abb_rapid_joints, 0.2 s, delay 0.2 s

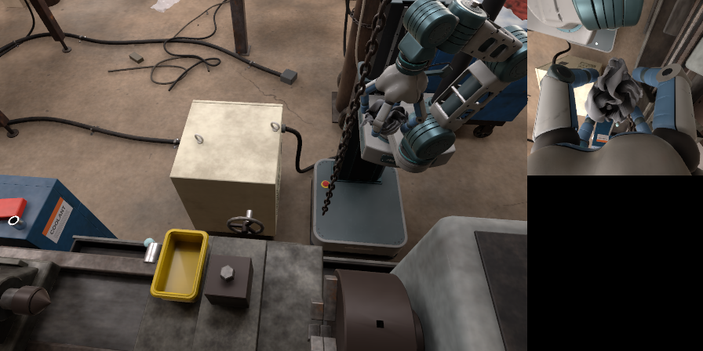R joints -8 79 -32 103 -3 107 -37, 276 -124 1141, -1 -3 -100, 86 -51 1, 83, tips 0 -49 157, 51 0 157, 0 54 157, -55 0 157. Torso joints 522. Camera 889 -354 1773, -55 -8 -83, -10 99 -3
MoveAbsJ [-8.1,78.6,-32.2,103.3,-3.3,107.4,-36.9], vmax, fine, tool0;
g_MoveTo 83.3;
Set_thumb [0.0,-48.5,156.8];
Set_index [51.0,0.0,157.0];
Set_middle [0.0,53.8,157.1];
Set_ring [-55.4,0.0,157.2];
Set_torso [522.2];

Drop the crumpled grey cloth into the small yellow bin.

MoveAbsJ [4.5,88.0,-34.4,110.8,-3.2,95.0,-48.0], vmax, fine, tool0;
g_MoveTo 68.2;
Set_thumb [0.0,-46.3,156.6];
Set_index [45.0,1.0,156.5];
Set_middle [0.0,46.9,156.4];
Set_ring [-50.3,1.0,157.3];
